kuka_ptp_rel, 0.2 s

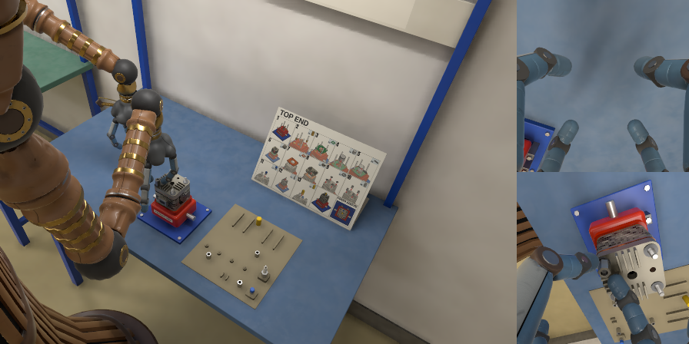R joints -13 7 -33 105 4 -110 92, 437 102 189, 1 0 -100, 72 -70 0, 21, tips 0 -20 179, 127 0 172, 1 21 179, -126 0 171. L joints 72 70 -129 103 57 -60 -43, 499 396 115, 0 0 -100, -1 100 0, 101, tips 0 60 179, 61 0 179, 0 -60 179, -60 0 179. Torso joints 691. Base. Camera 73 -745 1108, 49 52 -69, 78 -62 9

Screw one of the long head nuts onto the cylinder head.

R: PTP_REL {A1 1.20, A2 0.15, A3 -1.41, A4 -0.03, A5 0.30, A6 -0.01, A7 -20.27}
R: GRIP(22.0)
R: SET_index({index_x 7.2, index_y 0.0, index_z -6.0})
R: SET_ring({ring_x -7.7, ring_y 0.0, ring_z -5.6})
L: GRIP(100.8)
